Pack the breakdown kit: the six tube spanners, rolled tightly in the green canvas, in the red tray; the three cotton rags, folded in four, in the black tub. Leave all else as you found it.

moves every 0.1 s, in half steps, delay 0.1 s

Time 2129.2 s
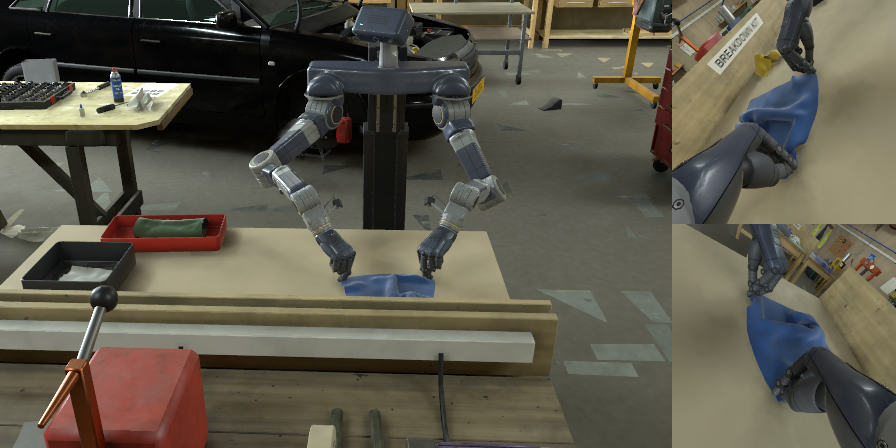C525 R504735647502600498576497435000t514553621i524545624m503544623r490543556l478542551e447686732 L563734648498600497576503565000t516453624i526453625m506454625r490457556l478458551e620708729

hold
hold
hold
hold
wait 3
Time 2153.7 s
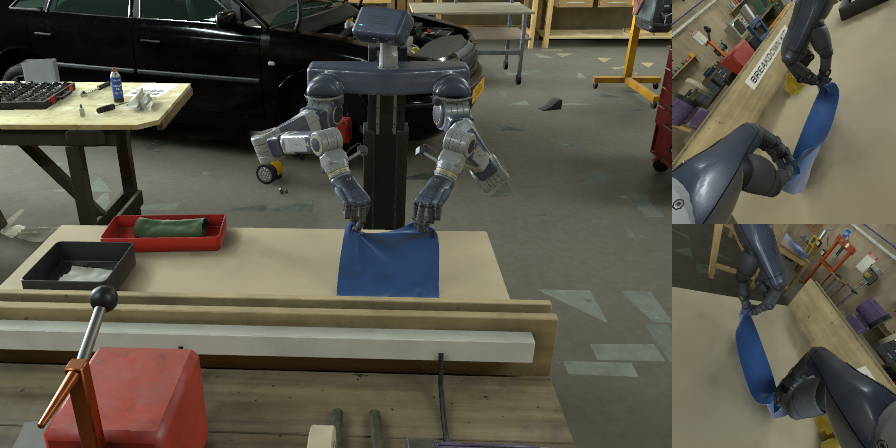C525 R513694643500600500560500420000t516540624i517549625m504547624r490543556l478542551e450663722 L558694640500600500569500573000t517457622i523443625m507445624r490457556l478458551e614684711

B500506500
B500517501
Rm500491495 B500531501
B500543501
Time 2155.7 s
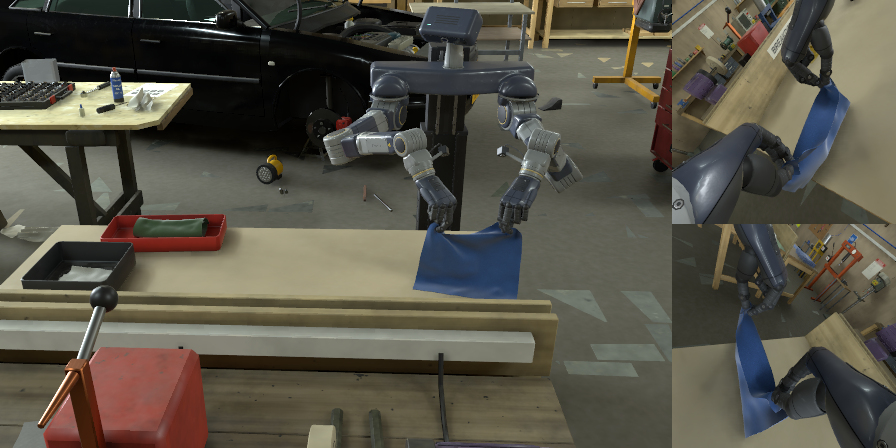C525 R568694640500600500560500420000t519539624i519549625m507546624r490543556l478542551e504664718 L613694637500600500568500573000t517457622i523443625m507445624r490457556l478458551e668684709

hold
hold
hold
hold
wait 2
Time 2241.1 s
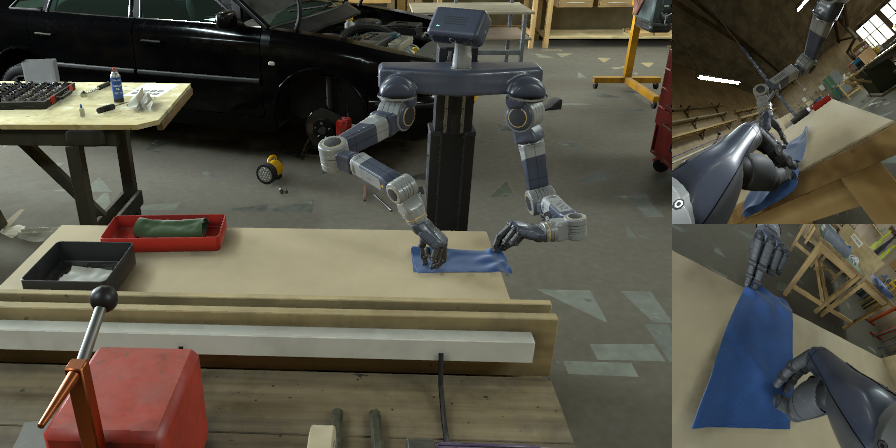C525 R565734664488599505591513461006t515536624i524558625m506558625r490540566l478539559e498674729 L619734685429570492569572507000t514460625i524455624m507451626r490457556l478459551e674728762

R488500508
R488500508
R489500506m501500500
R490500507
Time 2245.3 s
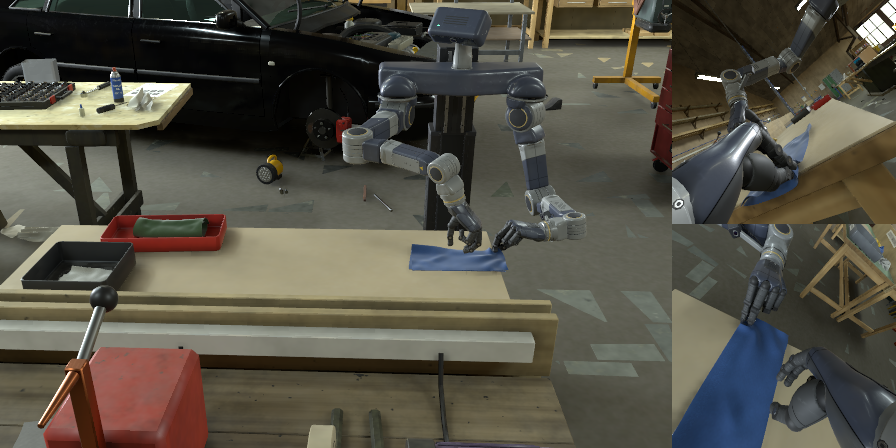C525 R590718662473596508593528475030t515525624i524570625m507569625r490540566l478539559e520661712 L619734685429570492570571507000t514460625i524455624m507452626r490457556l478459551e674728762

R551490495502494504500e556488478
R531492499500496503500
R511494500
R501498501
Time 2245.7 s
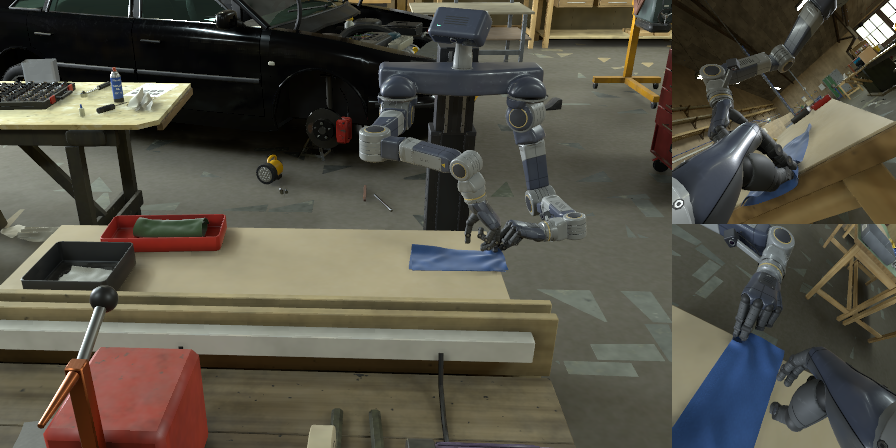C525 R598717661470595507592531478030t515525624i524570625m507569625r490540566l478539559e528659709 L619734685429570492570571507000t514460625i524455624m507452626r490457556l478459551e674729762

hold
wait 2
R503500503500498503500t500497500i500503500m500503500
R510502504497494506500
R519502504498492509500 L492500503
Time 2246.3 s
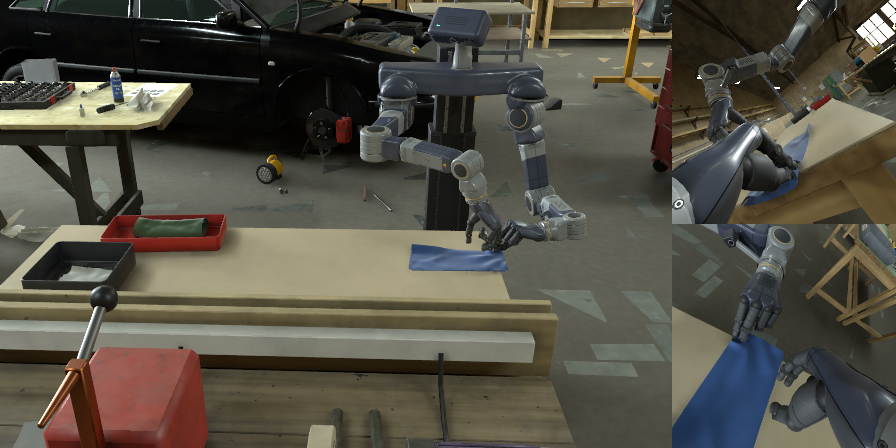C525 R599717661468595507592532479033t515523624i524571625m507571625r490540566l478539559e530658708 L619734685429570492570571507000t514460625i524455624m507452626r490457556l478459551e674729762

R524502503498492509500 L492500503501500499500
R526502505498492511500 L493500502
R524502506498492511500 L494498503
R526502505496492510500
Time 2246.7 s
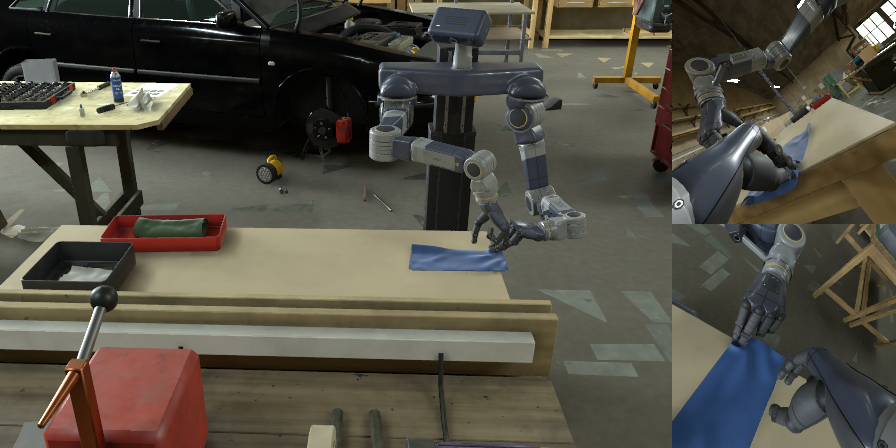C525 R604718661461592503591539484036t515522624i524572625m507572625r490540566l478539559e538657706 L619734685430571492570571508000t514460625i524455624m507452626r490457556l478459551e674729762

R524502503496492510500 L496498502500500500500
R524502506498490511500 L499498501
R524504506498490511500 L499496501500500497500
R526506505499492510500
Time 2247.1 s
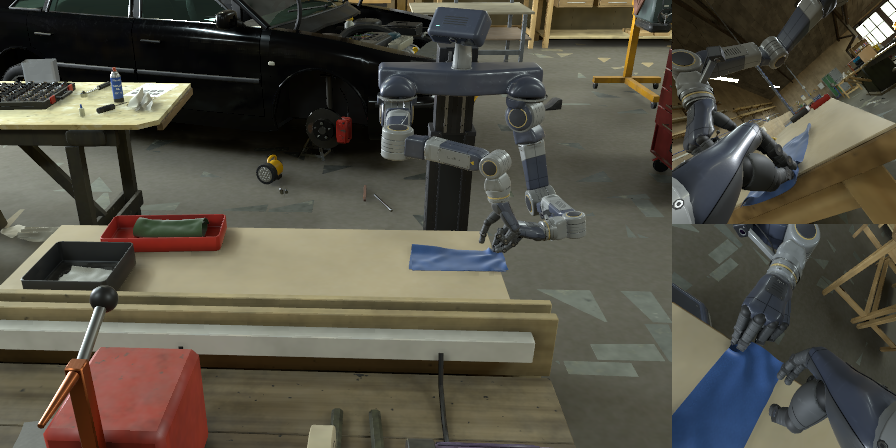C525 R609718662453588498588546490036t515522624i524572625m507572625r490540566l478539559e547656705 L619733685430571492571570508000t514460625i524455624m507451626r490457556l478459551e674728762

R524508503498494509500 Lt504474489i496508497m498513493
R521512503499496507500 Lt503481493i497504498m498509495l500499499
R519514504500498506500 L500498503t503484495i498504499m499508496
R517516502500498506500e535502503
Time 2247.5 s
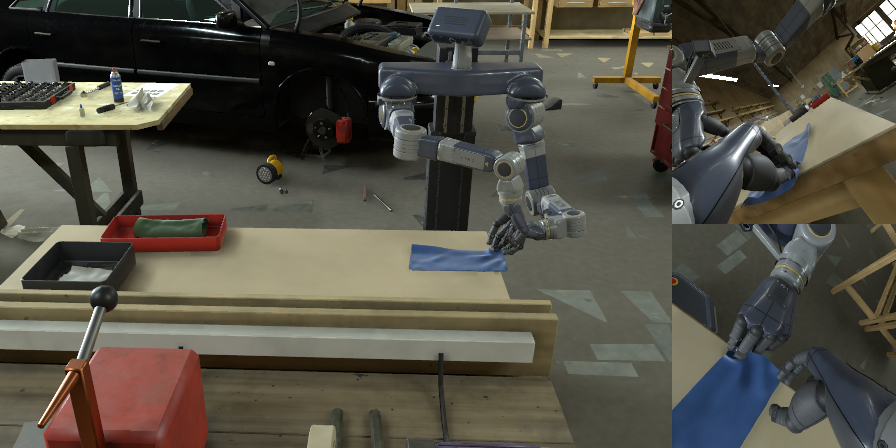C525 R615721662448585496585552493036t515522624i524572625m507572625r490540566l478539559e556657705 L619733685431572492571570508000t513460625i524453625m505451626r490457556l478458551e674728762

R517516502499498507500
R520516502499498507500
R520518502500498506500
R517518502500498506500
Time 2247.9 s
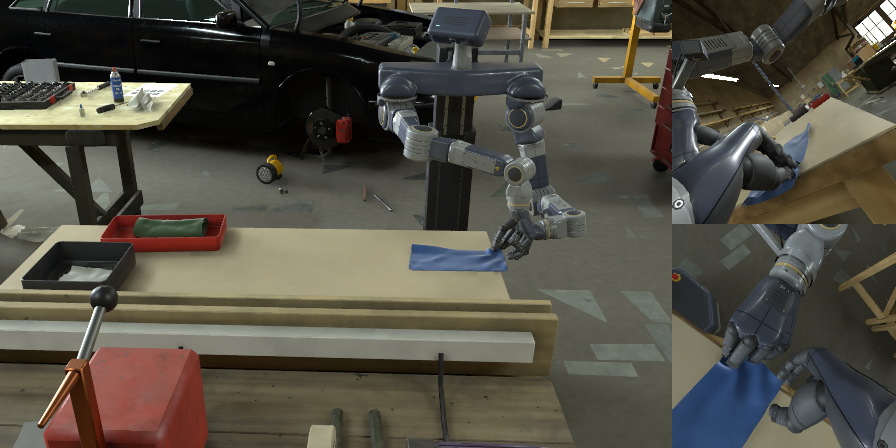C525 R619724662443582495582556494036t515522624i524572625m507572625r490540566l478539559e564659707 L619733685431572492571570508000t514460625i524453624m507451627r490457556l478458550e674729762

R514518502500498506500
R509522502
R500524503500498503500
R497524503
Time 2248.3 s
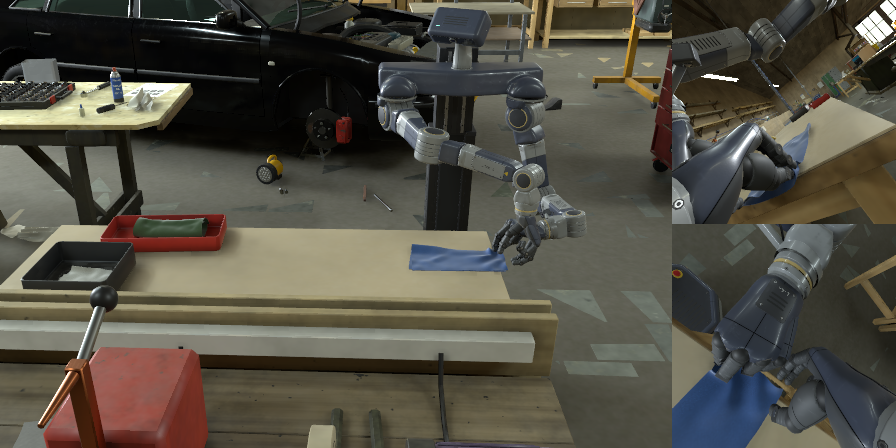C525 R622729662441580495580559495036t515522624i524572625m507572625r490540566l478539559e570662708 L619733685431572492571570508000t514460625i524453624m507451627r490457556l478458550e674729762

R497524503499500501500
R500524503499500501500
R497522503500500503500
R489514503500500506500
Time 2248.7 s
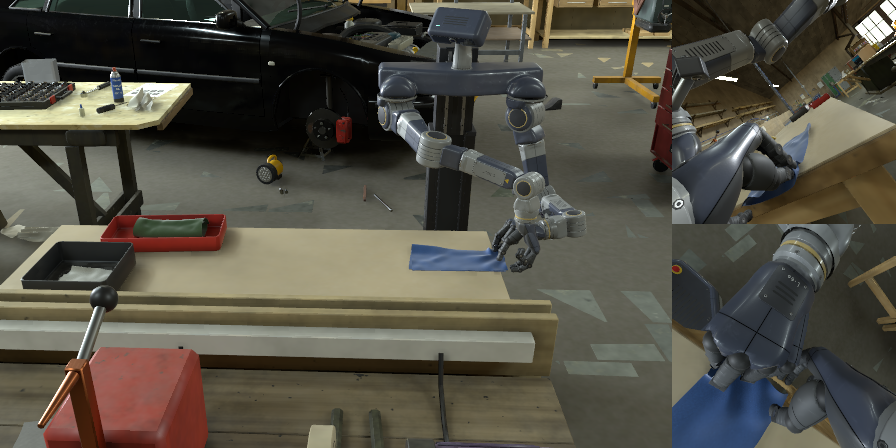C525 R622735662439579495579561496036t515522624i524572625m507572625r490540566l478539559e572665709 L619733685431572492571570508000t514460625i524453624m507451627r490457556l478458550e674729762

R479506502499500507500
R475502504499500507500
R473498505500500508500
R480492504500500511500
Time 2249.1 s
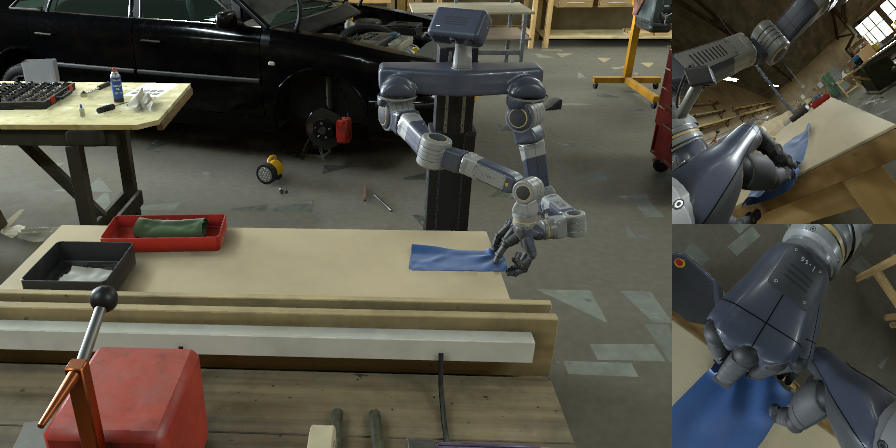C525 R617736662435576495576565496036t515522624i524572625m507572625r490540566l478539559e571665708 L619733685431572492571570508000t514460625i524453624m507451627r490457556l478458550e674729762

R489486503502500513500
R497486503500500511500
R499488501499500507500
hold
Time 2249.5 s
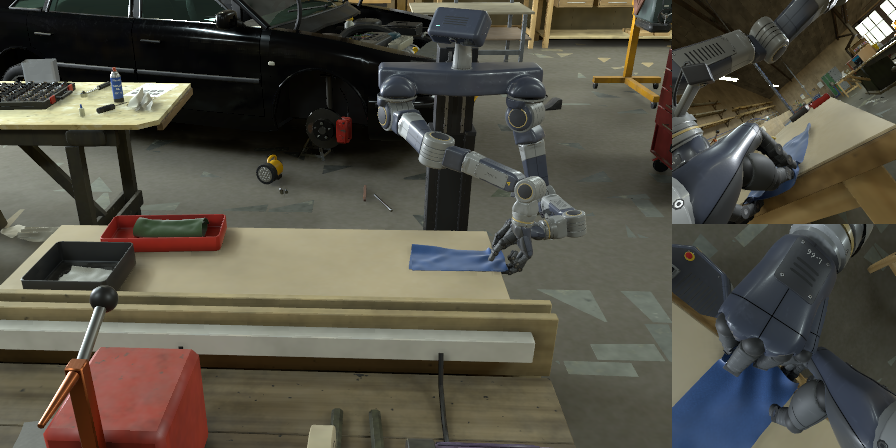C525 R615734662429570495570571496036t515522624i524572625m507572625r490540566l478539559e575664710 L619733685431572492571570508000t514460625i524453624m507451627r490457556l478458550e674729762

hold
hold
hold
R499498504
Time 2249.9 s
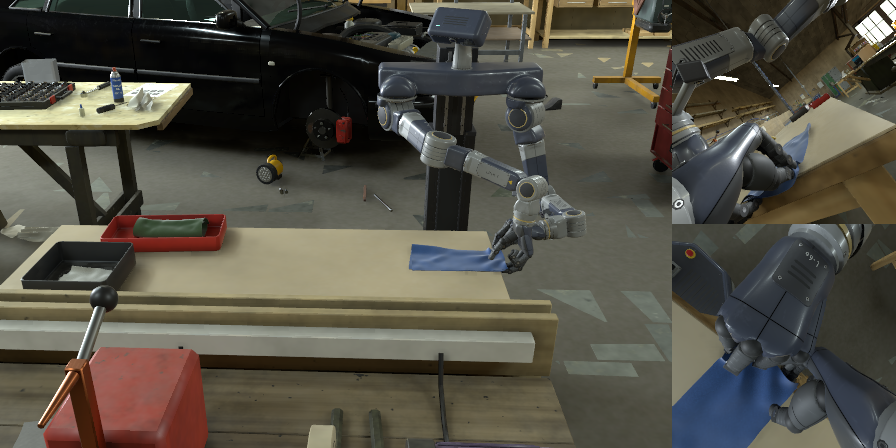C525 R615733662428569495570572496036t515522624i524572625m507572625r490540566l478539559e575664710 L619733685431572492571570508000t514460625i524453624m507451627r490457556l478458550e674729762

hold
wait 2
R497496503
R496494502
R496494502501502501500
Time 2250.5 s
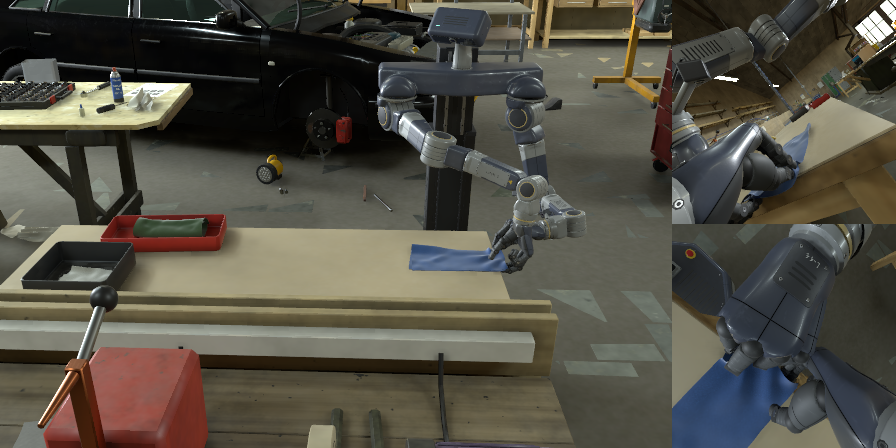C525 R615733663428570495570572496036t515522624i524572625m507572625r490540566l478539559e574664710 L619733685431572492571570508000t514460625i524453624m507451627r490457556l478458550e674729762

R497494503
hold
hold
hold
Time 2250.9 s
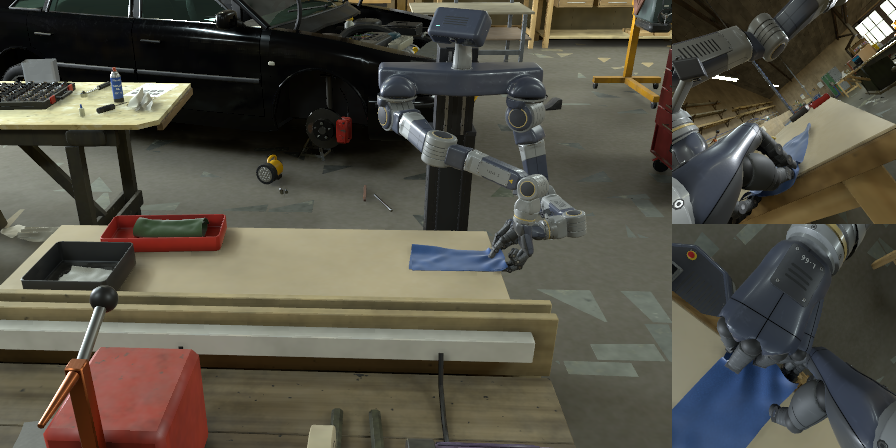C525 R615732662428569496569572496036t515522624i524573625m507573625r490540566l478539559e575664710 L619733685431572492571570508000t514460625i524453624m507451627r490457556l478458550e674729762

R499500501t500506500i500496500m500495500
R501502501
R503504503i500496500m499500500
R503504503t500504500i500496500m500502500
R503504503t500504500i500496500
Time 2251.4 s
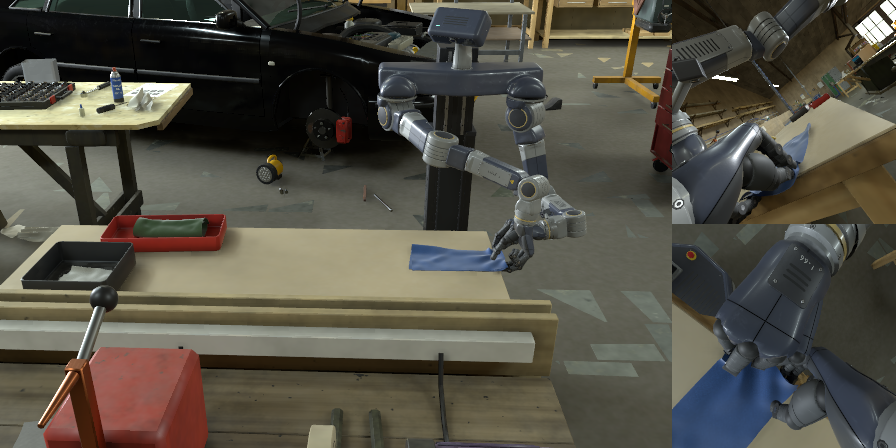C525 R616733662428569496569572496027t515527624i524569625m506570625r490540566l478539559e577664711 L619733685431572492571570508000t514460625i524453624m507451627r490457556l478458550e674729762

R503502503t500504500i500496500
R503502503t500504500i500496500
R503504503t500504500i500496500
R501504501t500504500i500496500
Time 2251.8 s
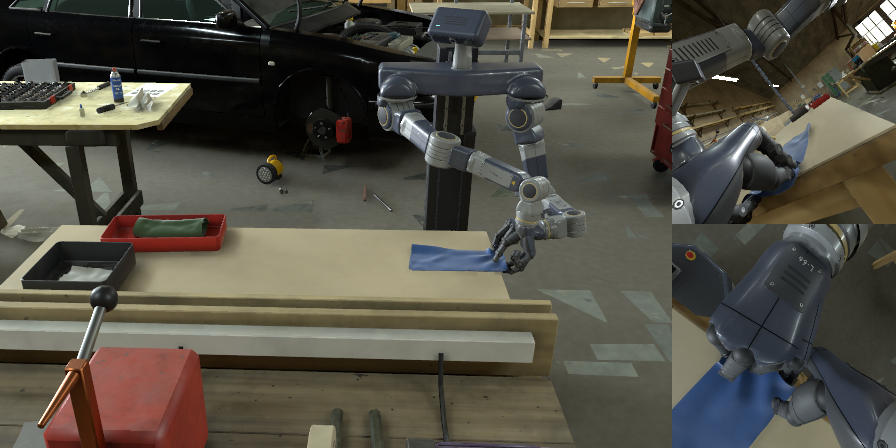C525 R617734662428569496569572496020t515532624i524563625m507572625r490540566l478539559e579665711 L619733685431572492571570508000t514460625i524453624m507451627r490457556l478458550e674729762

R503504503t500504500i500496500
R503504503t500504500i500495500
R503504503t500504500i500495500
Rt500504500i500495500
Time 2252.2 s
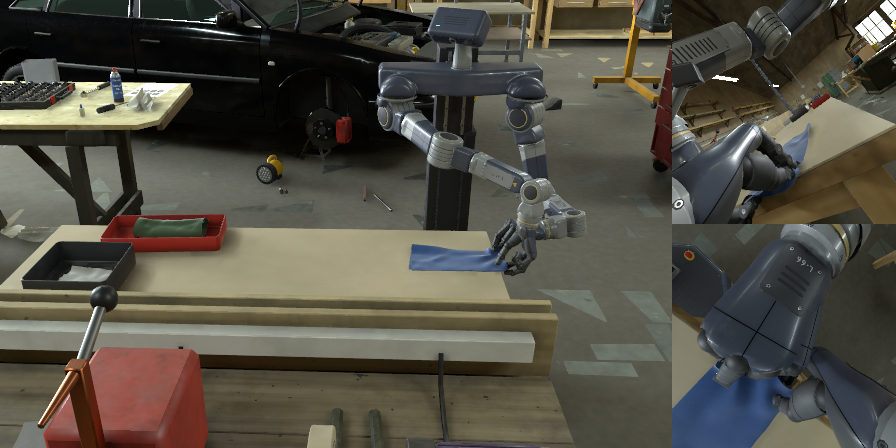C525 R618735662428569496569572496013t515537624i524558625m507572625r490540566l478539559e581666712 L619733685431572492571570508000t514460625i524453624m507451627r490457556l478458550e674729762

Rt500504500i500495500
Rt500504500i499495500
Rt500506500i499494500
Rt500507499i499498499
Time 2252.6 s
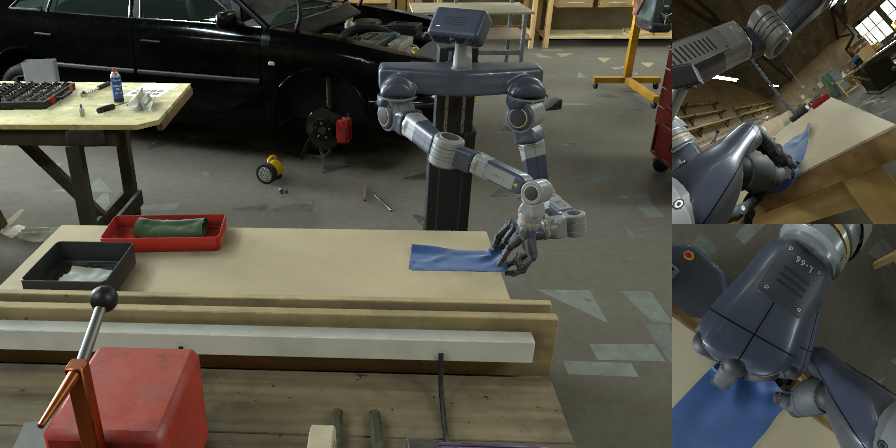C525 R618736662428569496569572496008t515540625i524554626m507572625r490540566l478539559e581666713 L619733685431572492571570508000t514460625i524453624m507451627r490457556l478458550e674729762

hold
Rt500508497i499493498m500497499
Rt501510496i498491498m500496499r500500498l501500499
Rt501509497l501500498
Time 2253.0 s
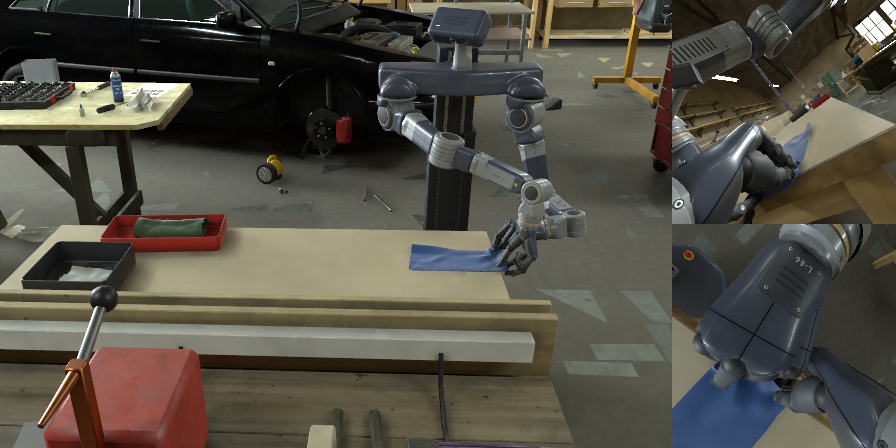C525 R618735662428569496569572496005t515542625i525555627m507570625r490540566l478539559e581666713 L619733685431572492571570508000t514460625i524453624m507451627r490457556l478458550e674729762

Rr500500498
Rt501508497r500501498l500500498
Ri498492497m500499500
Lt503483494i497505498
R496496502
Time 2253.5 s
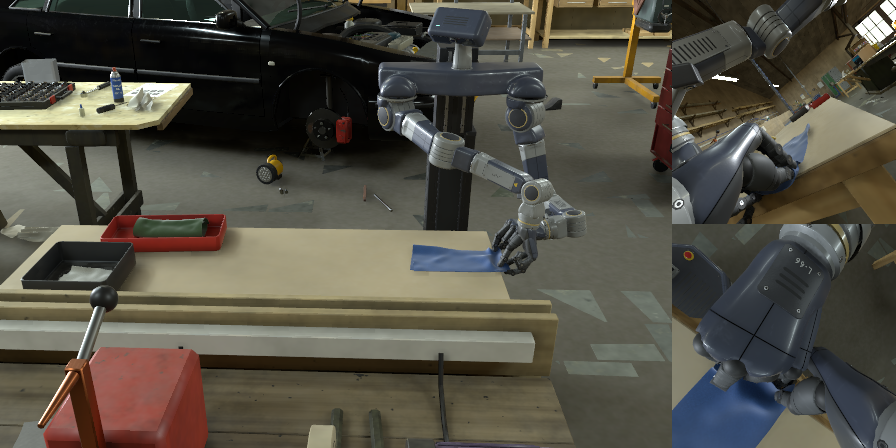C525 R618735662428569496569572496003t515543624i525554627m506567625r490541563l479539556e581666713 L619733685431572492571570508000t514460625i524453625m507451627r490457556l478458550e674729762

R496494502
hold
Rt501508497
R497498503t501510497i498491497m500499500r500500499
Rt501511496m500498499
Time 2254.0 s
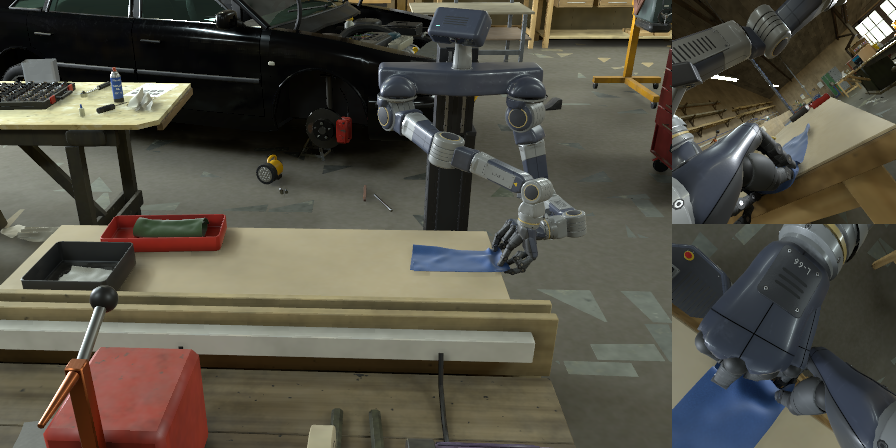C525 R618735662428569496569572496002t515544624i525554627m506567625r490541562l479539556e581666712 L619733685431572492571570508000t513460625i523453625m507451627r490457556l478458550e674729762

Rt502511496i497490496l500501499
Rt502512495i496489496m500498499r500500499
Rt502513495l500501499
Rt502514495i497488496m500498500r500501498
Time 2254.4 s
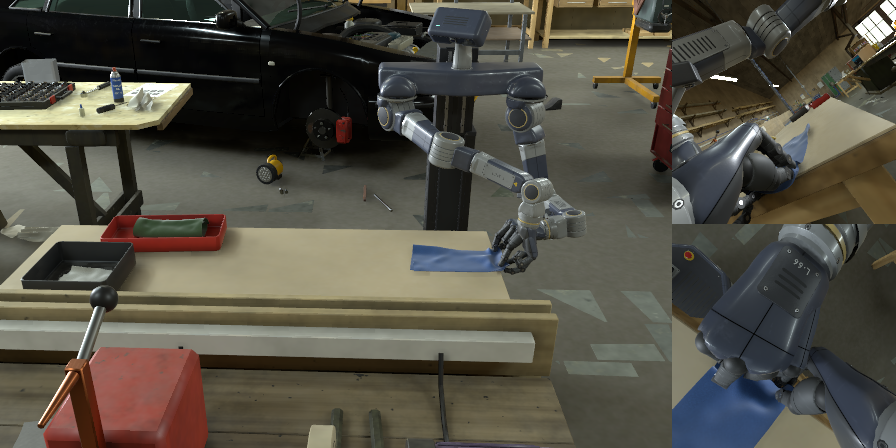C525 R618735662428569496569572496000t514545624i525554627m506565624r490541561l478540555e581666712 L619733685431572492571570508000t513460625i523453625m507451627r490457556l478458550e674729762

Rt503515494m500497499l501500499
Rt503516494i496487495
Rt503517493i495487495m499497499l500500499
Rt503518493m499497499r500500499l500500499
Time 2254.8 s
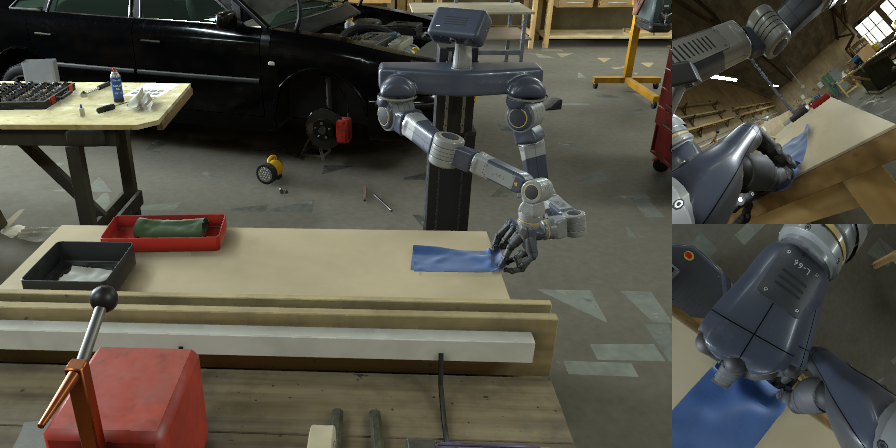C525 R618735662428569496569572496000t513546623i525553626m506564623r490542560l479541554e581666712 L619733685431572492571570508000t513460625i523453625m507451627r490457556l478458550e674729762

Rt504519492i495486494
Rt504519492i495485494m500496499r499500499l500500499
Rt504520491i495484494m500495498r499501499
Rt504521490r500501498l500501499
R497498503t504522490i494483493m500495498 L499498501
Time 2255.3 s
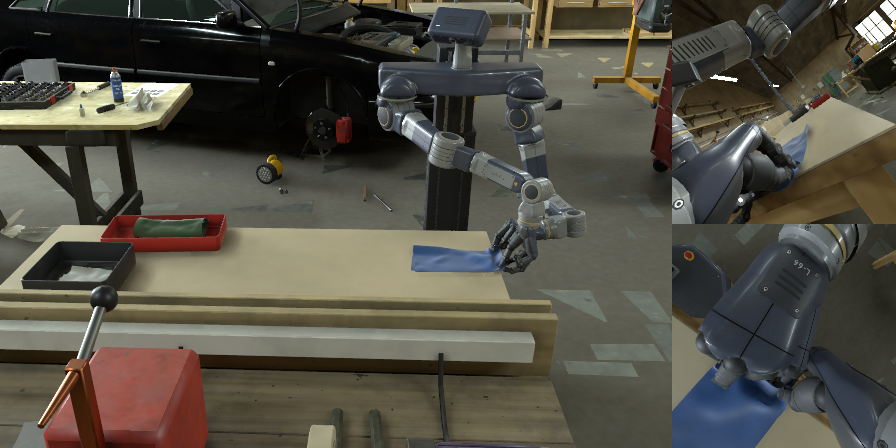C525 R618735662428569496569572496000t513548623i526552626m506562623r490542558l478541553e581666712 L619733685431572492571570508000t513460625i523453625m507451627r490457556l478458550e674729762

R494494503500500497500t505524489m500494498l500501499 L499494501500500497500
R493490502500500494500t504522490m500495498 L496490502501500496500
R493488502500500492500t504522490m500494498e471488487 L494486503501500493500
R492486503500500492500t504523489e473484486 L496486502501500493500
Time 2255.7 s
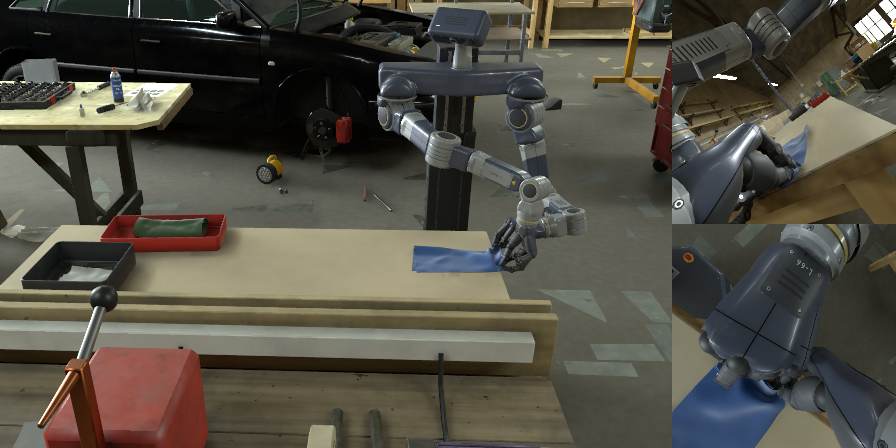C525 R618733662430572496572570496000t514550623i528550626m506562623r490543557l478542552e576664710 L619731685433574493573567508000t513460625i523453625m507451627r490457556l478458550e675728761

R492484503500500494500t504524488i491485493m500493497l501500499 L496486502501500493500
R492486503500500494500i491484493m500492497r499501499 L494486503501500493500
R493486502501502490500 L496488504500500492500
R493486502501502487500t505524488 L494488503500500492500
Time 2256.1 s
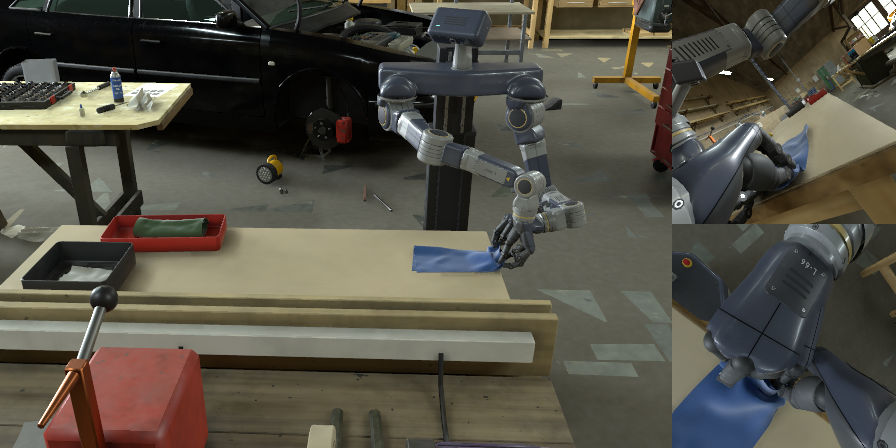C525 R617731662434575497575565496000t512551623i525552626m506563624r490543556l478542551e570661708 L618729685437578493577563509000t513460625i523453625m507450627r490457556l478458550e676728760

R492488500501500487500i494482492 L493488502500500492500t503482493i498506497m498510494
R492488500501500487500 L494488503500500492500t504479492i498508497m498511494l500500501
R492486500501502487500 L494488503502500491500t504476490i497509496m499513492
R492486500501502487500i495481492 L492488503502500491500t505477491i497507497m501512493
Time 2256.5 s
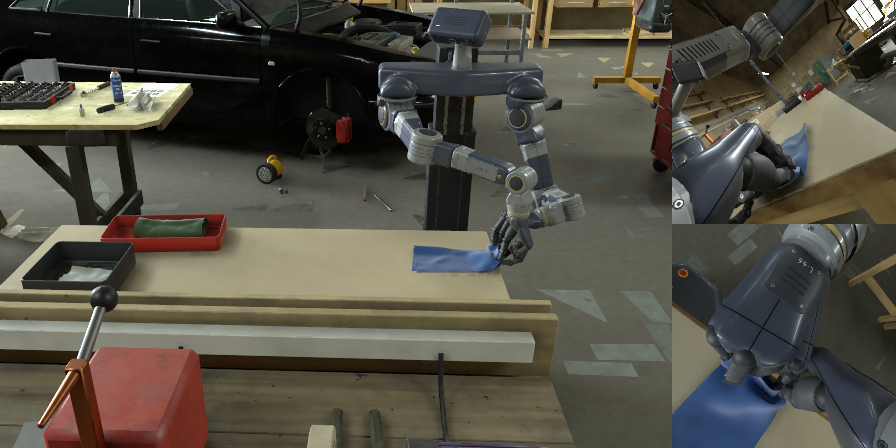C525 R616728662442581498581558495000t511551623i523552626m505563624r489543556l478542551e562660706 L617727685442582494581558509000t512459625i524454624m503450627r490457556l478458551e678727758

R492486500501500487500 L492488503501500490500t505482494i498505498m502510495l501500500
R492486500501500487500 L493488502501500490500t504480492i498507497m499512494
R492486500500502489500 L493490505500500492500t504477491i497509496m497513493
R493488502500502489500i493483492 L493492505500500494500t505474489i496510496m497514492
